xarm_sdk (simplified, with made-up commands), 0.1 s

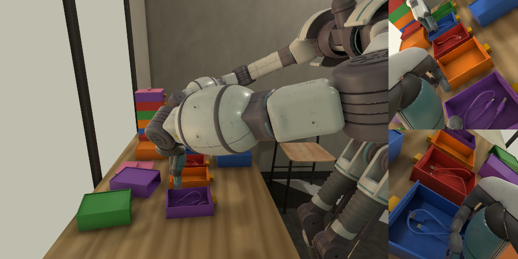R 701 -208 31, -1 -1 -100, 10 100 -1, 0, tips 24 46 133, 28 65 135, 9 55 81. L 670 236 98, 0 0 -100, -8 100 0, 28, tips 24 -24 134, 24 -92 136, 9 -54 93. Base. Camera 591 970 509, 3 -95 -31, -100 -2 -3
right.set_servo_cartesian([701.3, -208.3, 31.1, -179.6, -0.6, 174.5])
right.set_gripper_position(0)
right.move_thumb(24.2, 45.6, 133.3)
right.move_index(28.4, 64.8, 135.1)
right.move_middle(8.8, 55.3, 80.8)
left.set_servo_cartesian([670.3, 235.7, 98.5, -180.0, -0.1, -175.3])
left.set_gripper_position(203)
left.move_thumb(23.9, -24.3, 133.6)
left.move_index(24.3, -92.2, 135.7)
left.move_middle(8.7, -54.0, 92.6)
base.move(0.0, 0.0, 0.0)

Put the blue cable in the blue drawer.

right.set_servo_cartesian([701.4, -208.3, 31.7, -180.0, -0.8, 174.5])
right.move_thumb(24.3, 47.6, 131.8)
right.move_index(28.1, 64.3, 133.8)
right.move_middle(8.8, 55.3, 82.3)
left.set_servo_cartesian([670.2, 235.9, 98.1, -180.0, -0.1, -175.3])
left.set_gripper_position(204)
left.move_thumb(24.3, -24.7, 133.5)
left.move_index(24.4, -91.6, 135.6)
left.move_middle(8.7, -54.0, 92.7)
